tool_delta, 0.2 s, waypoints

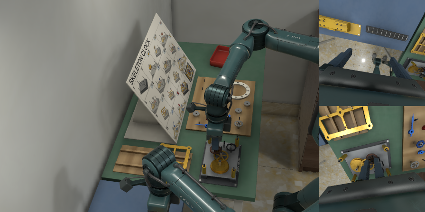R 113 1068 961, 0 100 0, 22 0 98, 15. L -51 967 634, 0 100 0, 22 0 97, 110. Base. Camera 1139, -4 68 73, 100 7 0

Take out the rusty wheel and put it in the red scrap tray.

R499501511500499499500 L500500500 B499500500
